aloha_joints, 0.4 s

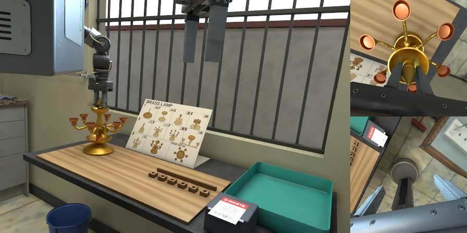R joints 122 27 -93 140 -75 27 -154, 350 -164 466, 0 0 -100, 0 -100 0, 110. L joints 65 113 -96 107 -59 1 136, 155 680 242, 0 0 -100, -80 60 0, 29. Torso joints 932. Camera 215 -570 437, 24 95 -18, 97 -23 8
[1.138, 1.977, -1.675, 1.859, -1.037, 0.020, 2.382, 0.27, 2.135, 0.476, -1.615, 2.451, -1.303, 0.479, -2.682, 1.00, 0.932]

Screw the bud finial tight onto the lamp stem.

[1.032, 1.975, -1.632, 1.862, -0.971, 0.045, 1.452, 0.00, 2.136, 0.477, -1.613, 2.452, -1.302, 0.481, -2.681, 1.00, 0.931]
